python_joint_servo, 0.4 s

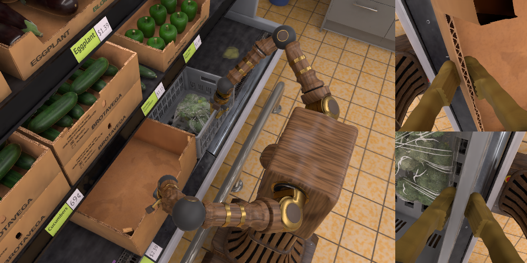R joints 127 32 32 111 -78 -44 154, 462 -220 178, 13 0 -99, -99 3 -13, 10. L joints 124 36 25 111 -83 -38 148, 457 277 134, 13 0 -99, 99 0 13, 4. Torso joints 323. Camera 112 780 1493, 23 -54 -81, -89 -45 4
right.servo_j([2.211, 0.555, 0.566, 1.946, -1.354, -0.771, 2.681])
right.gripper.move(0.010)
left.servo_j([2.170, 0.635, 0.433, 1.929, -1.446, -0.664, 2.591])
left.gripper.move(0.004)
torso.move(0.323)

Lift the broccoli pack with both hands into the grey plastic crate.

right.servo_j([2.137, 0.672, 0.600, 1.671, -1.239, -0.864, 2.305])
right.gripper.move(0.000)
left.servo_j([2.035, 0.446, 0.598, 1.678, -1.286, -0.728, 2.523])
left.gripper.move(0.000)
